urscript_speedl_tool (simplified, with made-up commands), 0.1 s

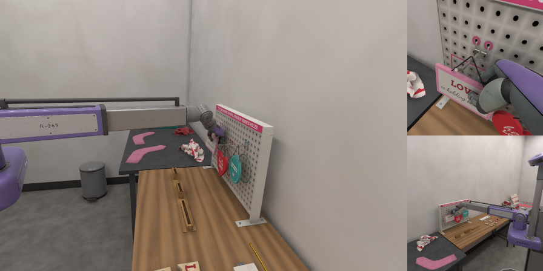R 68 334 1037, -19 88 43, 90 -1 43, 4, tips 17 46 120, 23 67 123, 3 63 125, -13 68 119, -27 70 108. Base. Camera 567, 2 29 96, 100 -6 0

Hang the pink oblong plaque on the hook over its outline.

speedl(in_tool([0.000, 0.000, 0.000, 0.00, 0.00, 0.00]), a=5)
rq_move(235)
set_thumb([-0.030, -0.270, 0.090])
set_index([0.004, 0.091, 0.008])
set_middle([-0.004, 0.100, 0.020])
set_ring([0.000, 0.000, 0.000])
set_little([0.000, 0.000, 0.000])
set_base([0.000, 0.000, 0.00])
